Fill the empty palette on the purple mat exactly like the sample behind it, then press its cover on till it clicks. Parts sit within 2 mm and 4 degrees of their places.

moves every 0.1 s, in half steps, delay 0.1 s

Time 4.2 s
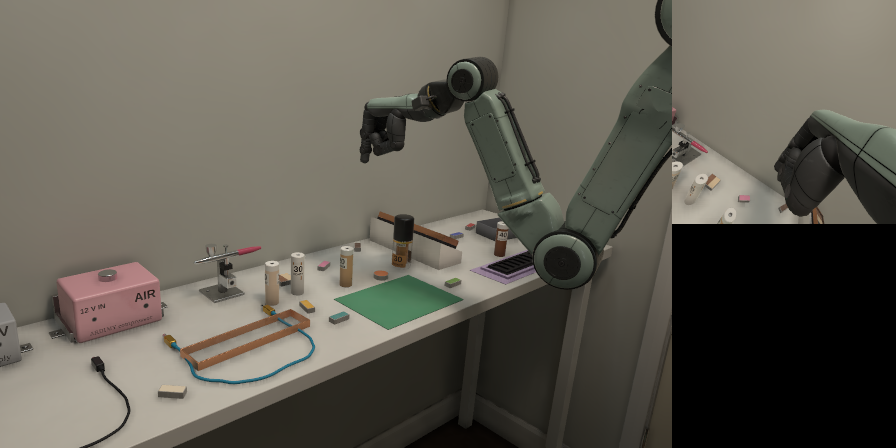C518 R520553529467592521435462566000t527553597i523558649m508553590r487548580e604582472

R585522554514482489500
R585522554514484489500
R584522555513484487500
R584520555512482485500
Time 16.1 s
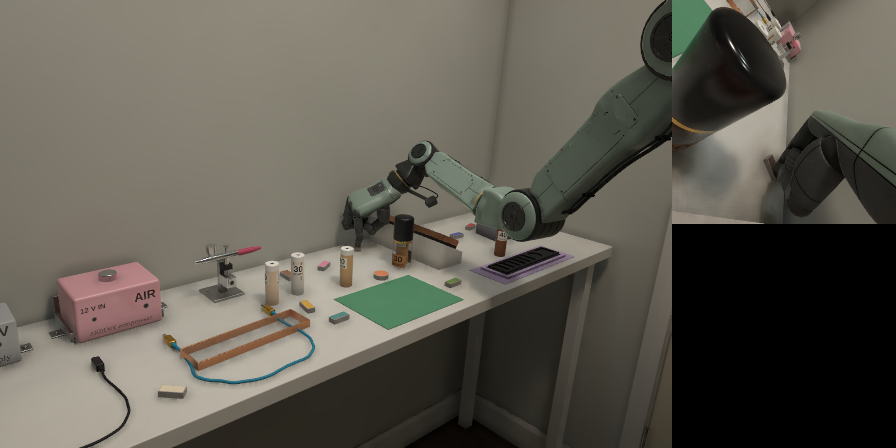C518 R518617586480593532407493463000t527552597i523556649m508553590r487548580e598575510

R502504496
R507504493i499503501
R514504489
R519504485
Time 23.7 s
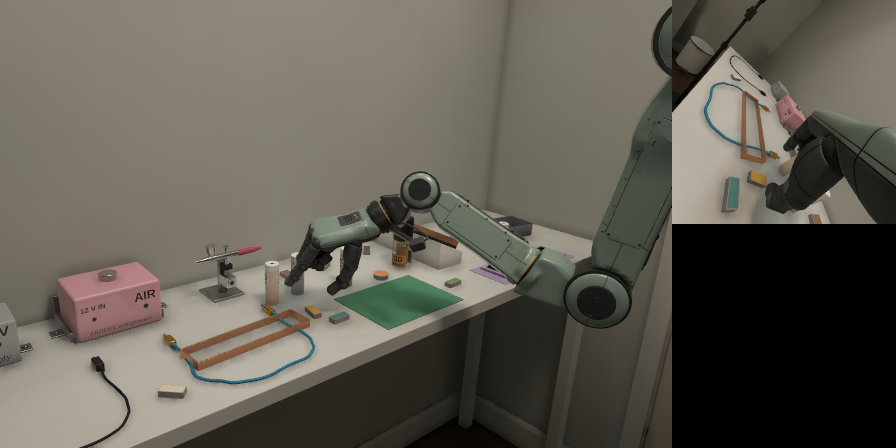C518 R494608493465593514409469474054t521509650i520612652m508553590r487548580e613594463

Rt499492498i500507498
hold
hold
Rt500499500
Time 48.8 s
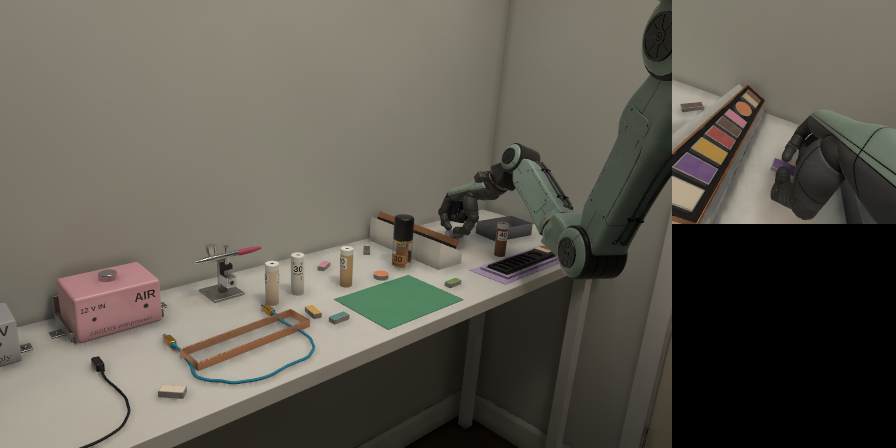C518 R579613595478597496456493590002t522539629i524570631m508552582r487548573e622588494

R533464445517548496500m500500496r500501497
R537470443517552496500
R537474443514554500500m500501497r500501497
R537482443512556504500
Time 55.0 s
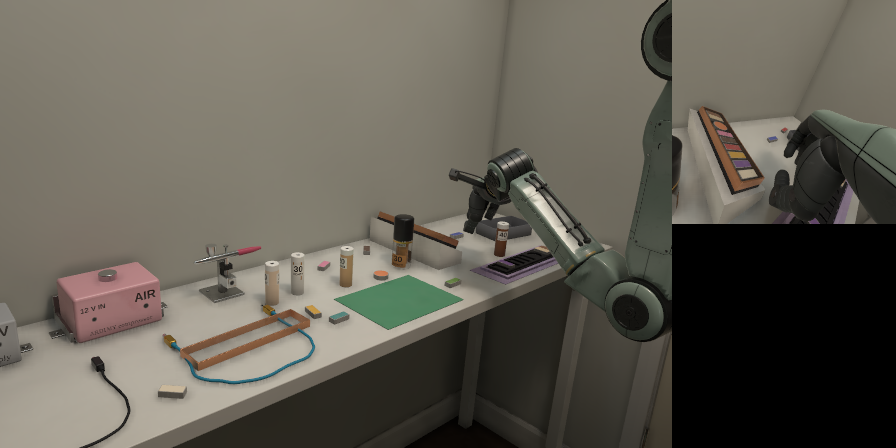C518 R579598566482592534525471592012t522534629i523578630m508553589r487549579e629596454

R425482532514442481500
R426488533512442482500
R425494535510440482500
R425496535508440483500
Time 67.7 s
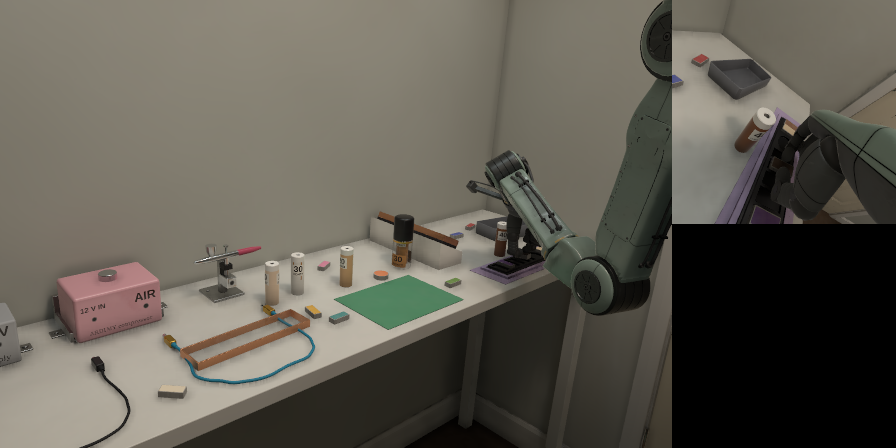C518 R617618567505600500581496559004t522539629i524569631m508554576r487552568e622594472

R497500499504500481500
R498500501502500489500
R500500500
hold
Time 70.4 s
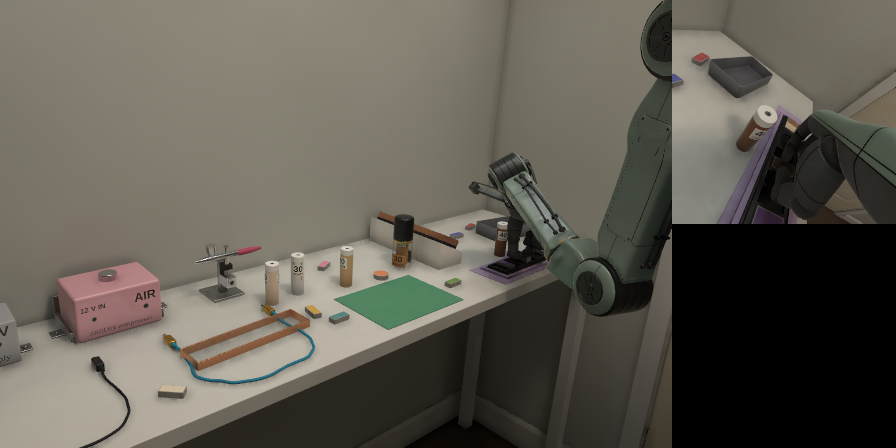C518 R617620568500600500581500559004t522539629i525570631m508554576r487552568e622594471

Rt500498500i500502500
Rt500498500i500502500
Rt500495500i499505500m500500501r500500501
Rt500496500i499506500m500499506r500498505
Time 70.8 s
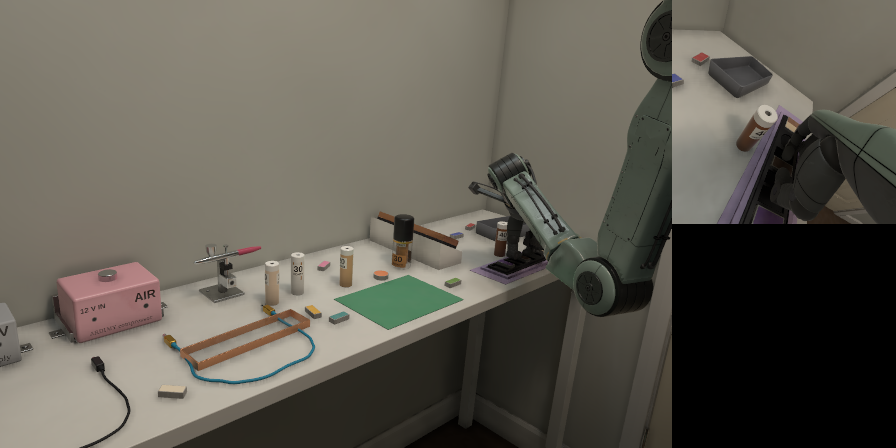C518 R617620567500600500581500559007t522537629i524572631m508554576r487552568e622594471

Rt500498500m500498509r500499506
Rm500498509r500499506
Rm500500507r500499506
Rr500498505
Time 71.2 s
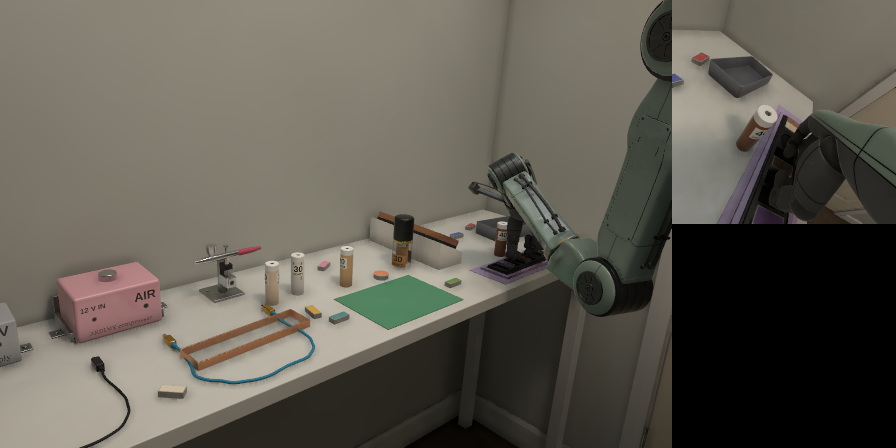C518 R617620567500600500581500559011t522534629i523578631m508552586r487551574e622594471

Ri500500499m500501503r500498504
hold
hold
R497480499500498500500r500500501
R492460495503496501500
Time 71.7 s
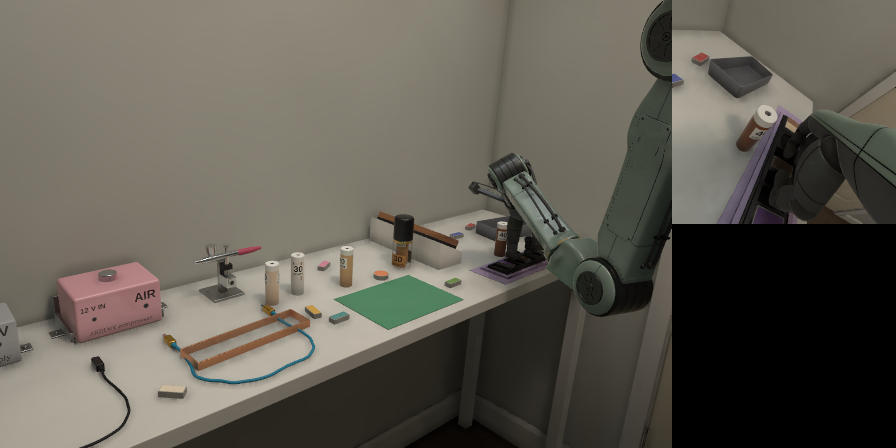C518 R617620568500600500581500559012t522534629i524578630m508553589r487548579e622594471

R471448485509488503500
R447444473519476507500
R424438461524466508500
R408434457528458506500
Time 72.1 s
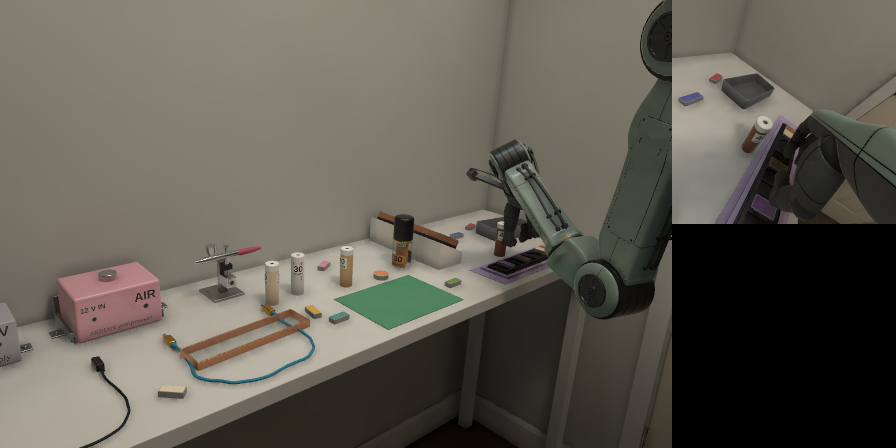C518 R610610565497600508575497566012t522534629i524578630m508553589r487548580e623595468

R397438459527452504500
R392442465524450504500
R388448470521448503500
R384456475517448501500
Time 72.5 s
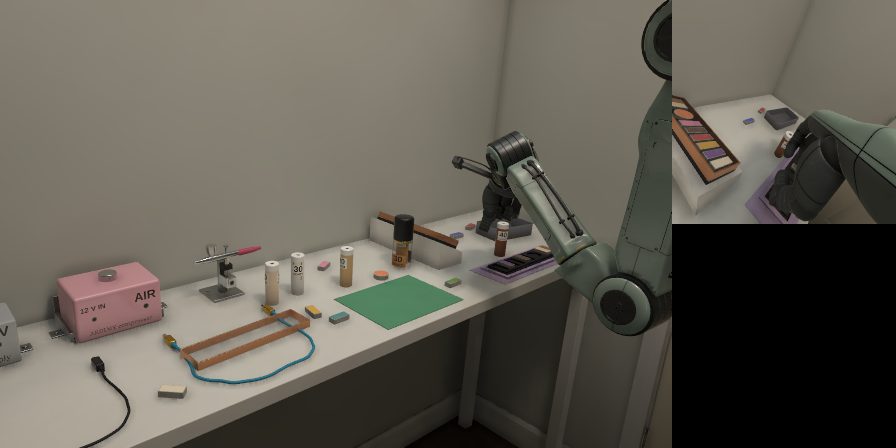C518 R588595557489596525548483586012t522534629i524578630m508553589r487548580e626596458

R379464483515446497500
R375472488511442495500
R374482493507440493500
R373492499503440491500
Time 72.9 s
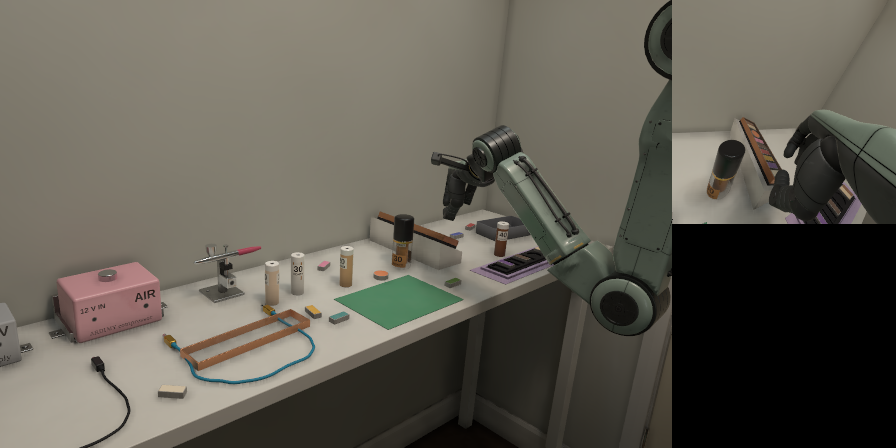C518 R561587552480594529509472596012t522534629i524578630m508553589r487548580e624596460

R375508505499440491500
R380520509495440492500
R388534511488440493500
R396546513484440494500
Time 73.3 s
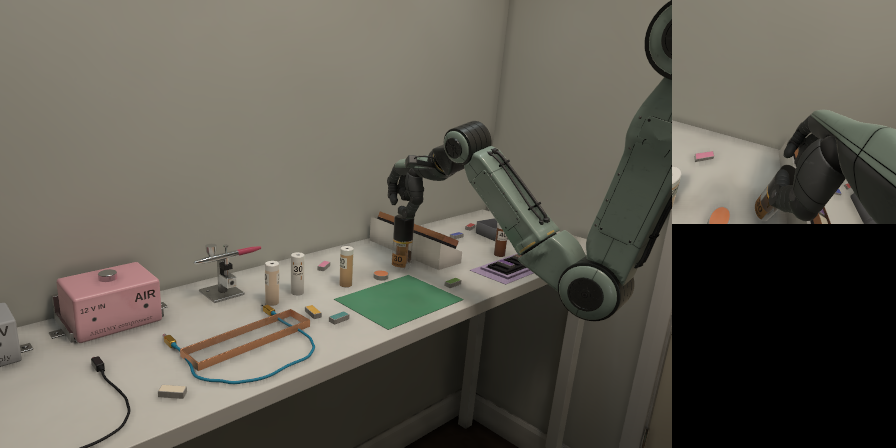C518 R534588552477595519464473590012t522534629i524578630m508553589r487548580e613594470

R409554514482444495500
R419556512481450496500
R432554509478454500500
R441552508479460501500
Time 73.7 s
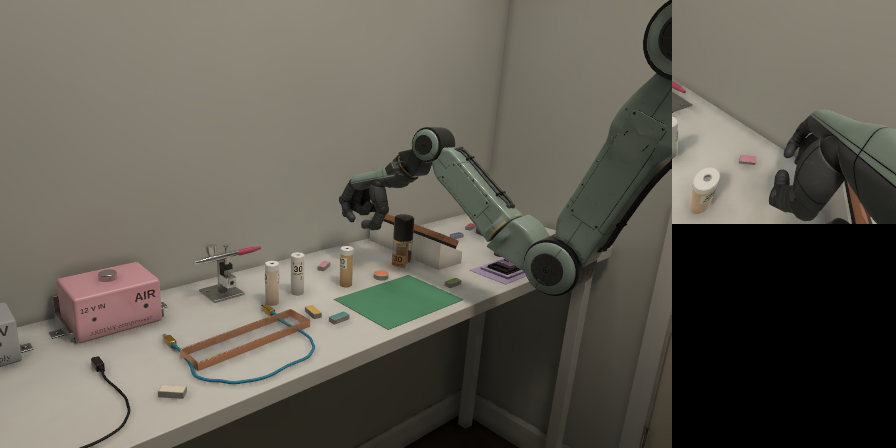C518 R513600554480598497429488569012t522534629i524578630m508553589r487548580e602588483

R449550509481464503500
R457544507482468505500
R464536507486474504500
R474526505491484504500
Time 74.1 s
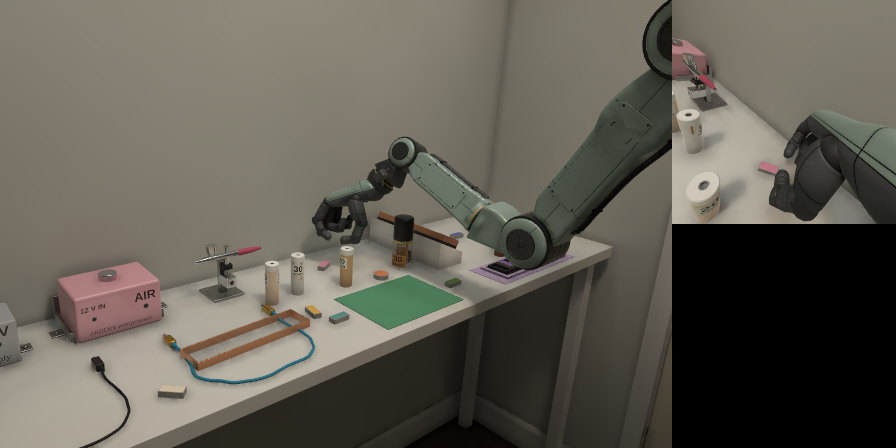C518 R502610554483596477412496547012t522534629i524578630m508553589r487548580e594582495

R485516503492490503500
R494508502
hold
hold
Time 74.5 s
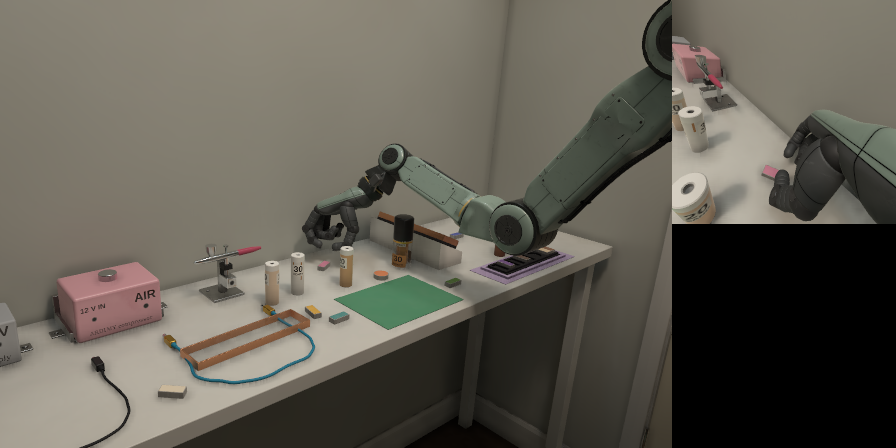C518 R498614554484594470408497539012t522534629i524578630m508553589r487548580e591578500

hold
hold
R498516494
R495532489500502500500
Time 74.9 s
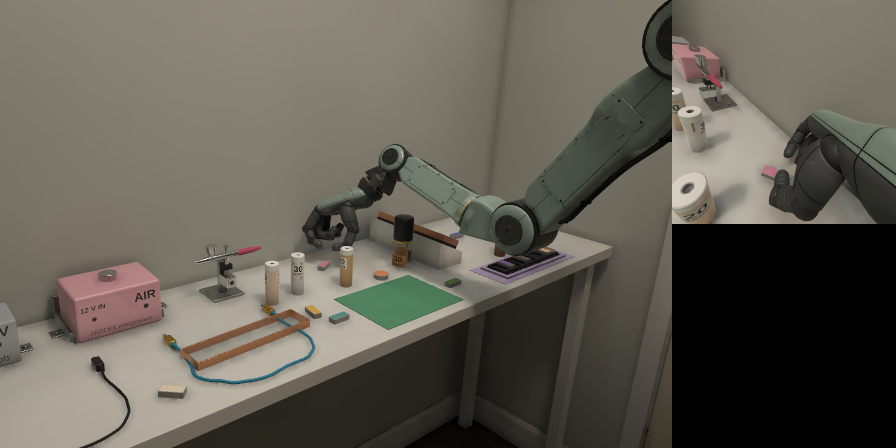C518 R498615554484594470408497539012t522534629i523578630m508553589r487548580e591578500

R494534487
R493526490
R496518493
R498512497
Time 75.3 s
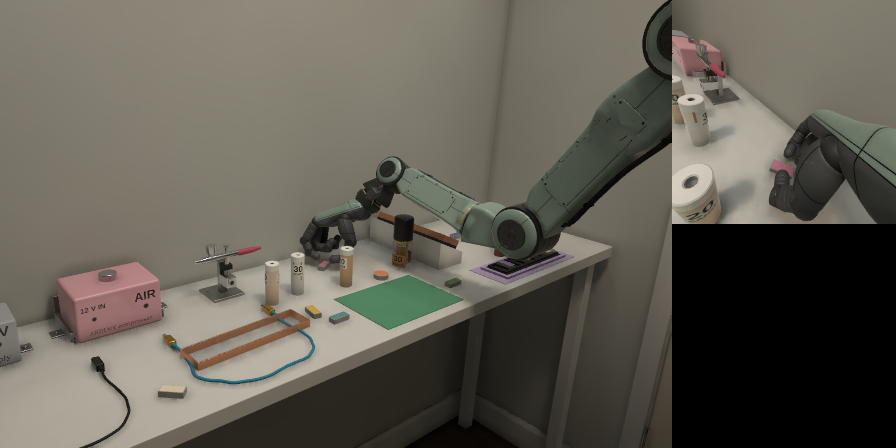C518 R496621552484594470408497540012t522534629i524578630m508553589r487548580e592579497

hold
R502502499
hold
hold
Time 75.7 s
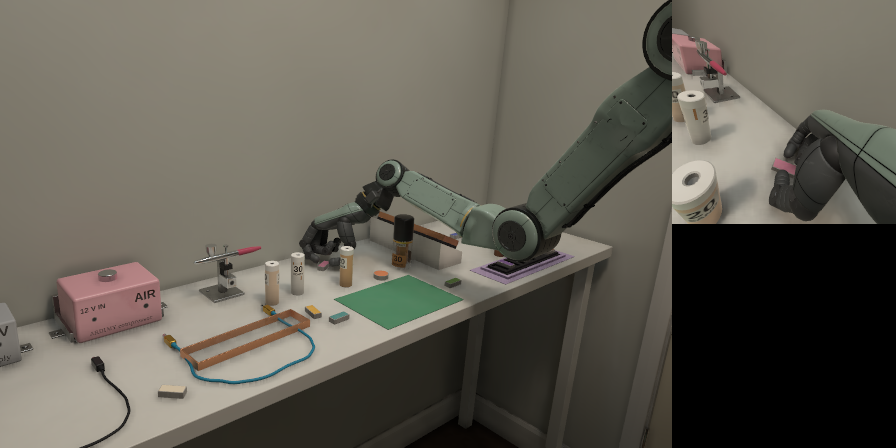C518 R496623551484594470408497540012t522534629i524578630m508553589r487548580e592580497

hold
Rt500503500i500497500
Rt500505500i500496500
Ri500496500
Ri500495500
Ri500495500
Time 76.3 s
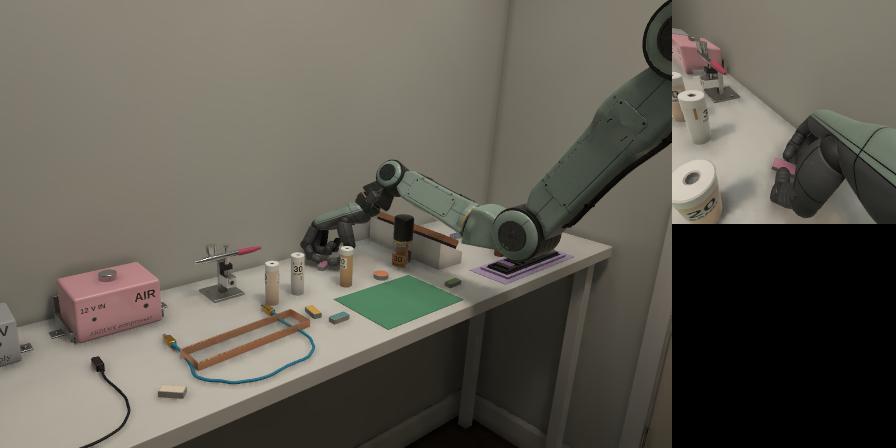C518 R496623551484594470408497540005t522539629i524574630m508553589r487548580e592580497

Rt500501500
Rt500502500i500495500
Rt500500499i500499499
Rt501502498i501497498m500500498r500500498
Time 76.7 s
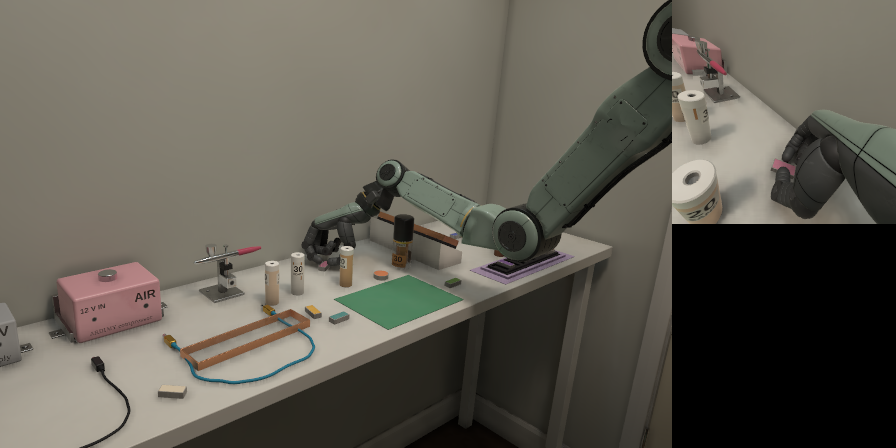C518 R496623551484594470408497540003t522539629i524570631m508553589r487548580e592580497

Rt501505497i501496497m500499496r500500496
R500490500
R500470500t501507498i501494498m500500496r500500496
R508454497504506500500m500500496r500500497
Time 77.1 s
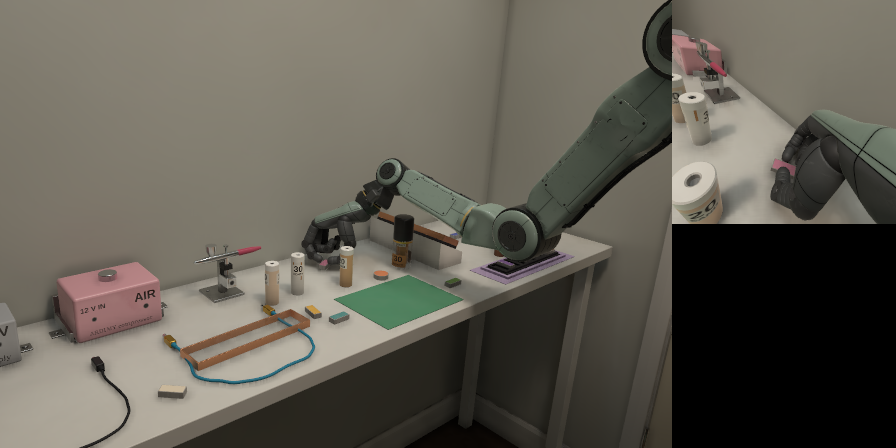C518 R496621551484594470408497540003t522539629i525570630m508552586r487548576e592580497

R523450492512514500500m500500496r500500497
R537452488517520501500m500500496r500501497
R545450485518524502500
R550448485518526502500m500500496r500501497
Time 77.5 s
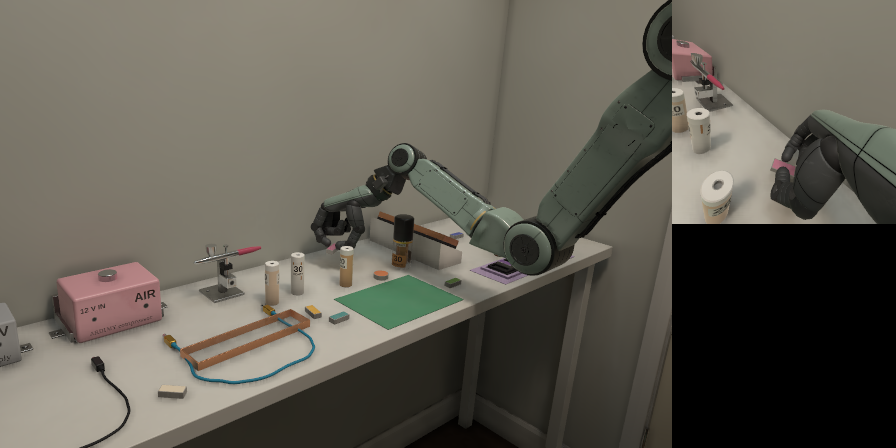C518 R502610550480596482414492550003t522539629i525570631m508552581r487549572e596584491

R555444486520530501500
R563442487520534501500m500501497r500501497
R571442488518538502500
R583440489518544505500
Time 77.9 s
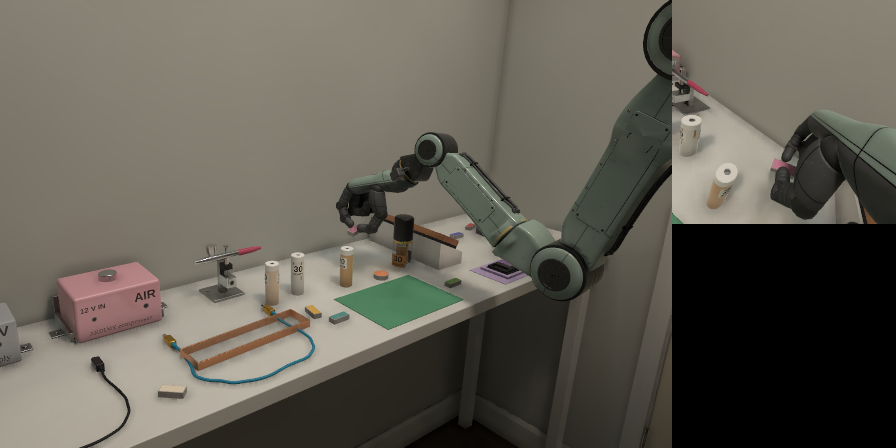C518 R517596548475597504432479570003t522539629i525570631m508553577r487550569e608592476

R600438492517550508500m500501499r500502499
R612450499513554508500
R617468508508556509500
R618488516503556508500
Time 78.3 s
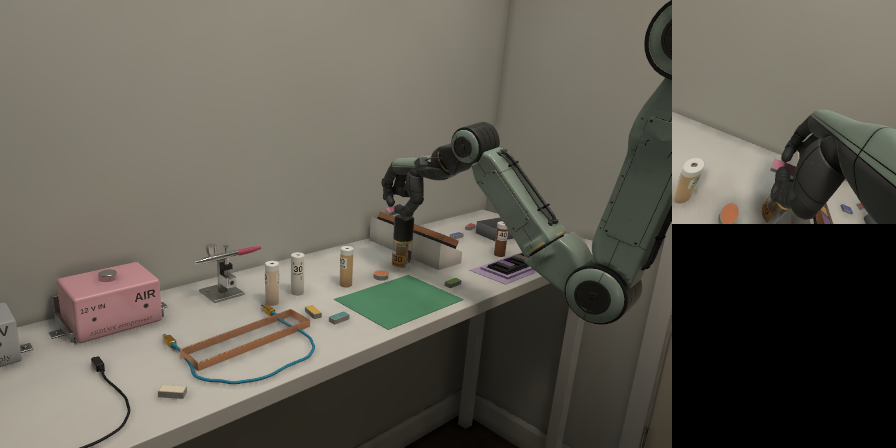C518 R538585548474594522462469587004t522539629i525570631m508554576r487552568e617595466

R618506521500556507500
R619520525498554508500
R618530528498552508500
R617538529497552509500
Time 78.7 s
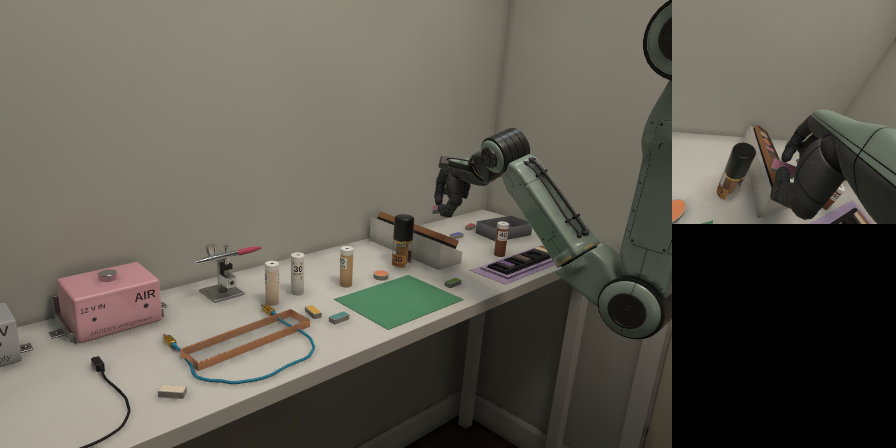C518 R565587553478592532502468595004t522539629i525570631m508554576r487552568e627596457

R612544530497550509500
R612548532497548509500
R612550532495548510500
R610552534496548512500
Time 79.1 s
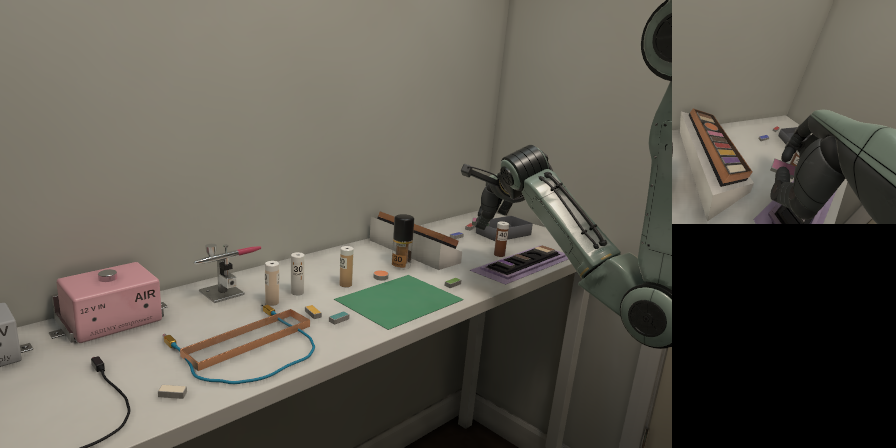C518 R590596560482591536539473588004t522539629i525570631m508554576r487552568e633595449

R607556536497546514500
R599556536499542513500
R587552534498538511500
R562550529498528508500
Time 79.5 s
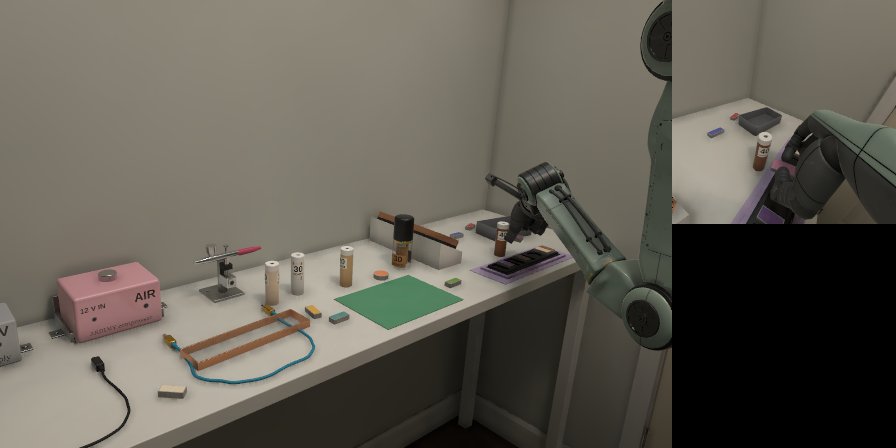C518 R613608568484590540568481571004t522539629i525570631m508554576r487552568e632595446

R540546524499520506500
R520538513
R507526503500504500500
R500514500
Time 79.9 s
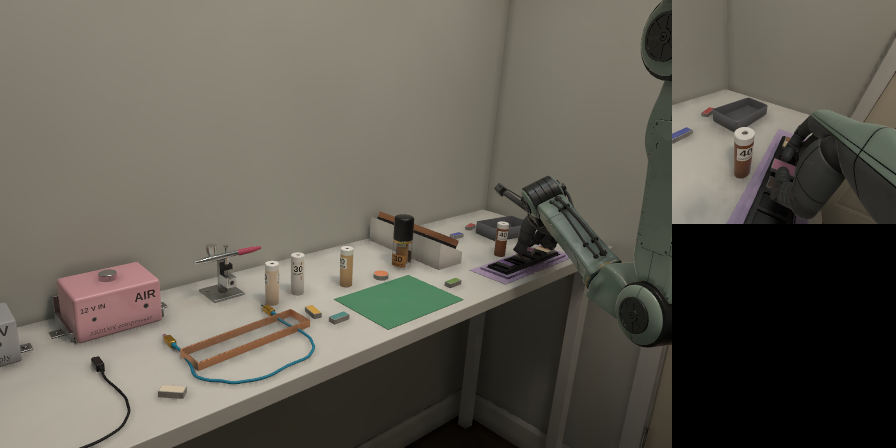C518 R620616572485590541577485562004t522539629i525570631m508554576r487552568e631595447

hold
hold
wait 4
R504500500501502502500
R507500500501504502500
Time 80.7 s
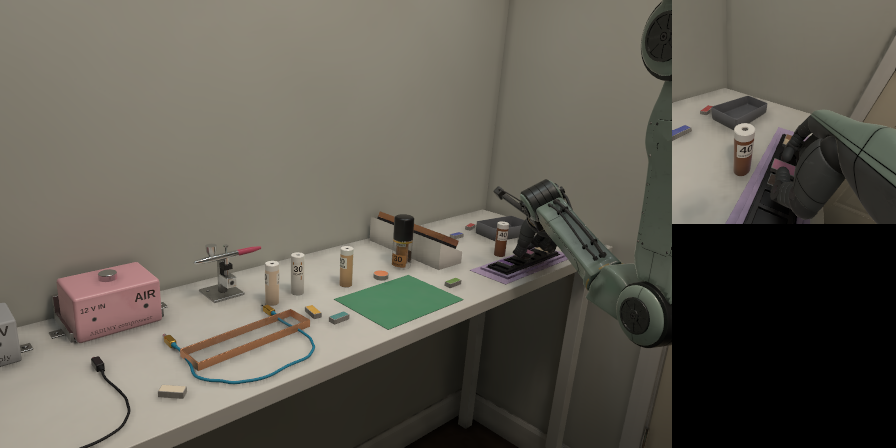C518 R620618572485590541577485562004t522539629i525570631m508554576r487552568e631595447

R504502500501504502500
R502504499
R500506500
R499504498
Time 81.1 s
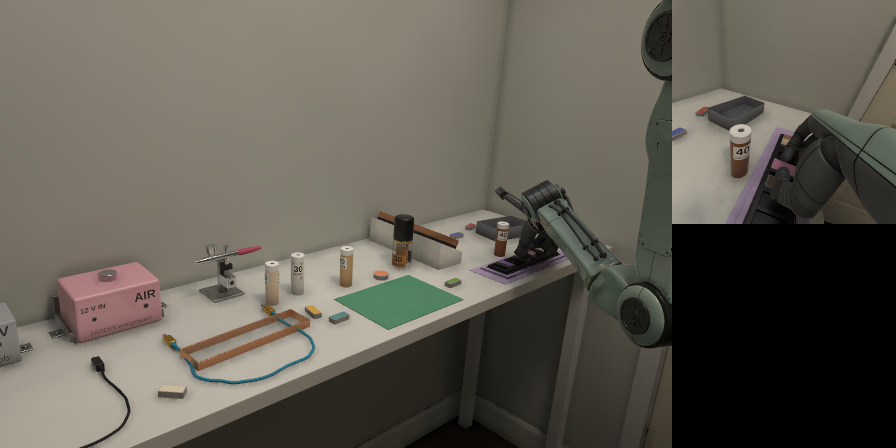C518 R621618572485590542579485560004t522539629i525570631m508554576r487552568e631595447

R500502496
R498502494496500500500
R501502497487500506500
R502504503482500509500
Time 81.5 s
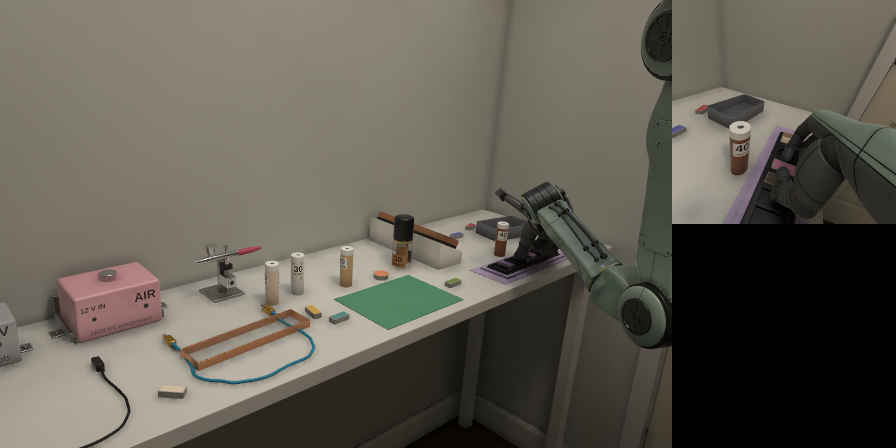C518 R621619571485590541579486560004t522539629i525570631m508554576r487552568e631595446

R502506506480500510500
R502506506481500508500
hold
R501502502
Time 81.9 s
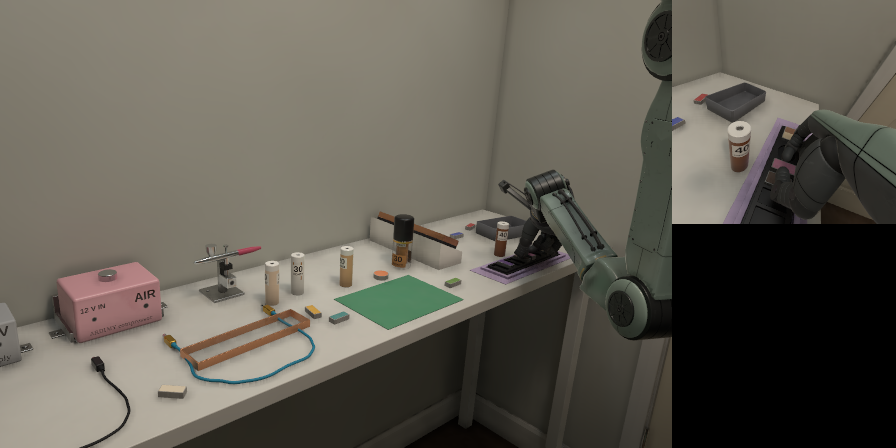C518 R621620571478594528579500561004t523539629i525570631m508554576r487552568e629596454

hold
hold
hold
hold
hold
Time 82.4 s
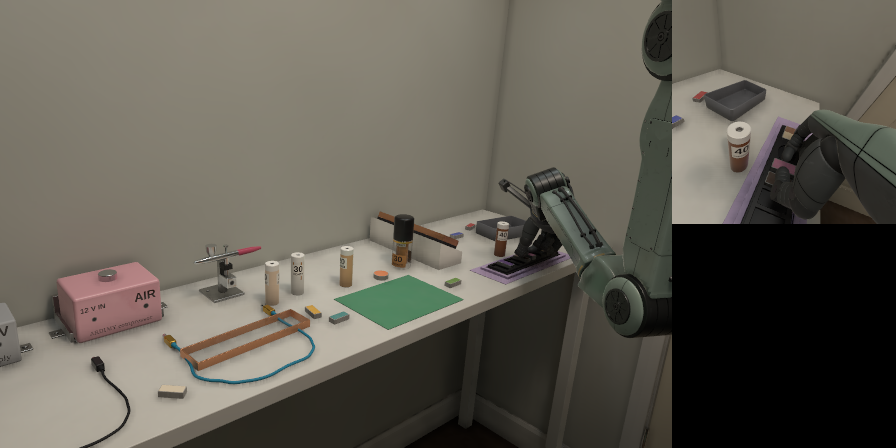C518 R621620572478594527579501561004t523539629i525570631m508554576r487552568e628596455

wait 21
Rt500505498
Rt500502499i500498499
Rt500499500i500501500
hold
Ri500501500
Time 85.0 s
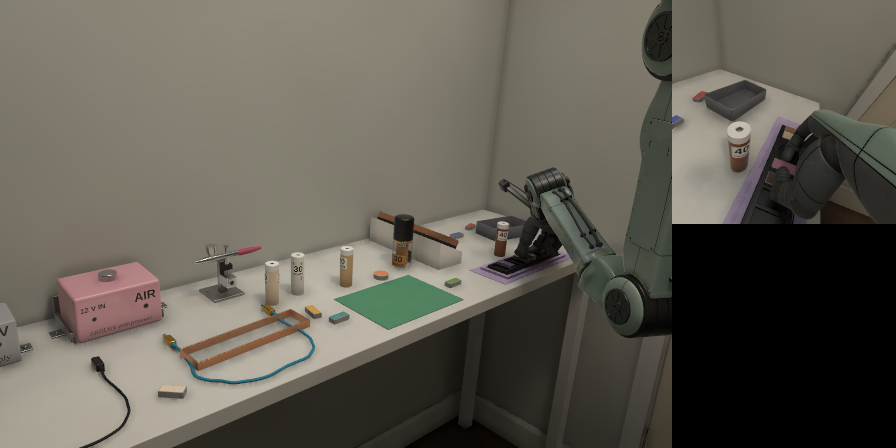C518 R621620572478594527579501561004t523539629i524570631m508554576r487552568e628596455

Rt500498500i500502500
Rt500496500i500503500
Rt500492501i499507500m500499503r500499502
Rt500492501m500498508r500497507
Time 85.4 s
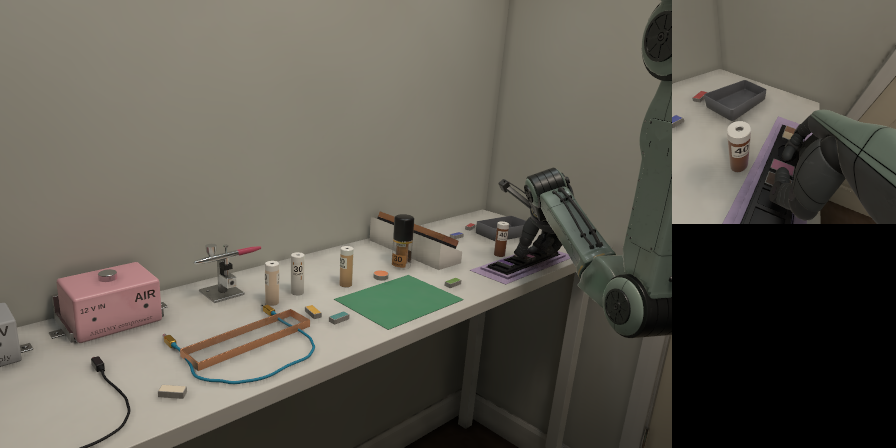C518 R621620572478594527579501561009t523536629i524574631m508554576r487552568e628596455

Rt499494500i499504499m500498509r500497508
Rm500499508r500498508
Rm500500506r500499505
Rt499500500r500500504
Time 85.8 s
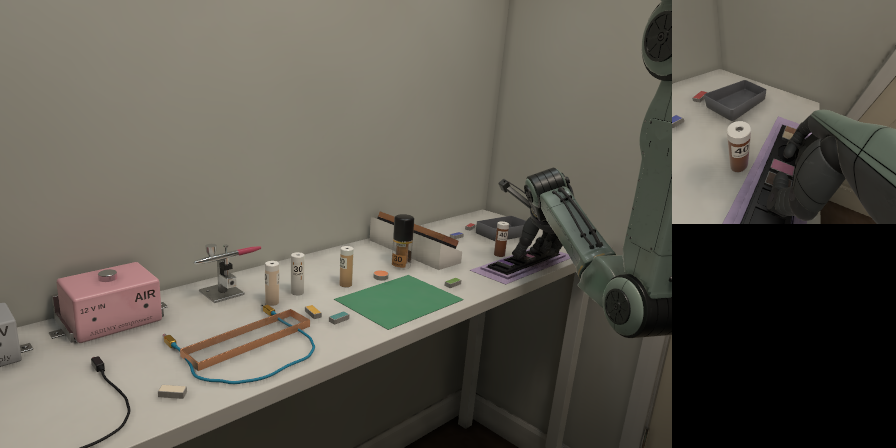C518 R621620572478594527579501561015t522530628i523578630m508552587r487549577e628596455

Rr500500502
Rt500501499m500501501
Rt500502500
Rt500498500i500504500
R499486498t500494501i499507500
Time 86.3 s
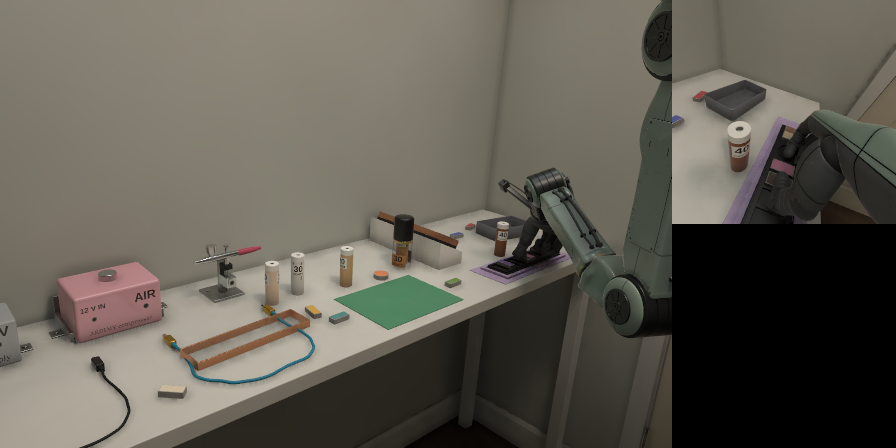C518 R621620572478594527579501561014t522532628i523578630m508553589r487549579e628596455

R493468497t500491502i499508500
R470464486502500499500t500496500
R443474470504502495500t500500499
R424482461506502494500t500502499
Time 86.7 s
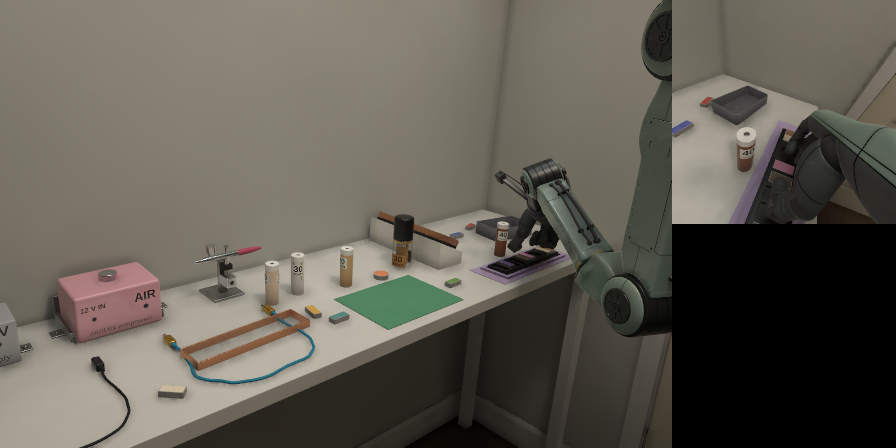C518 R617614569479594528580499561026t522524629i522586630m508553589r487549579e628596456

R415486457505502497500
R412490457503502498500
R411494455502502499500
R411494455
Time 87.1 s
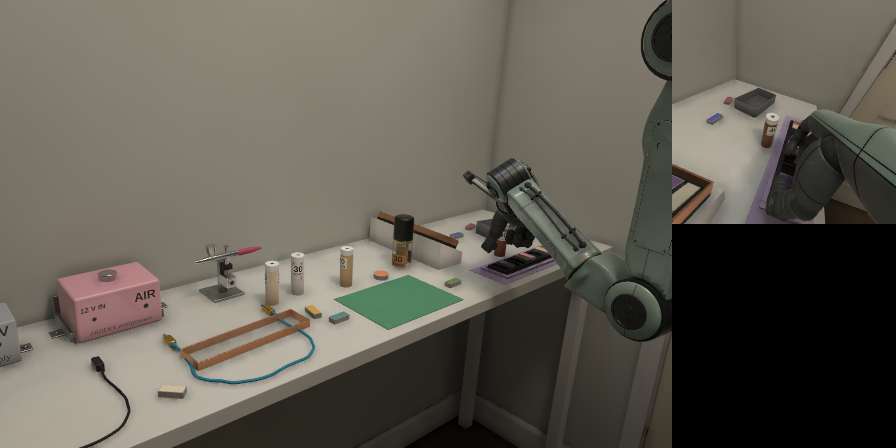C518 R598611560484593533581494559024t522526628i522587630m508553589r487549579e629596454

R413494454499500503500
R413498454499500506500
R411500455497500507500
R412502457497500507500
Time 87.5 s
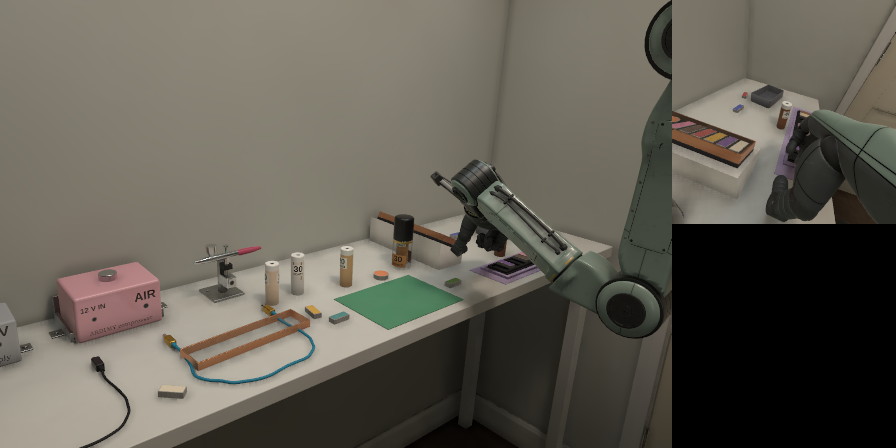C518 R578610549482593534581495558024t522526628i522587630m508553589r487549579e626596458

R412504460497500507500
R407506467497498507500
R404508474497498507500
R403512482499500506500
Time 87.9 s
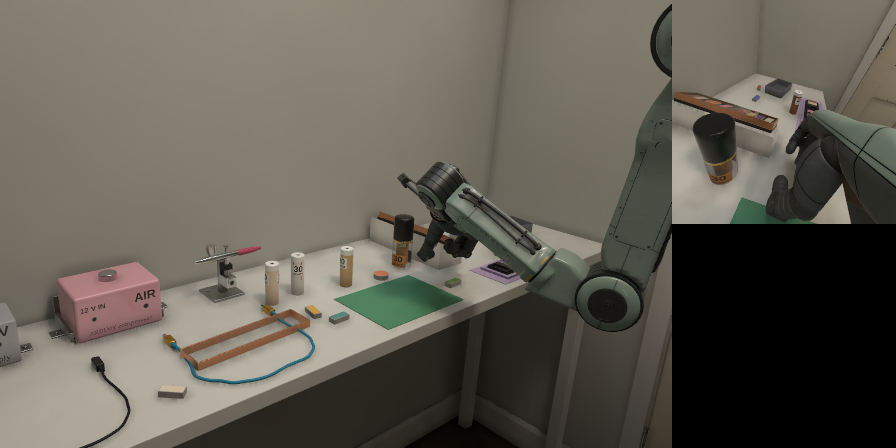C518 R558611541479592533582498558024t522526628i522587630m508553589r487549579e618595462

R404514488
R412514490501500502500
R425512494504500502500
R445508495503500501500
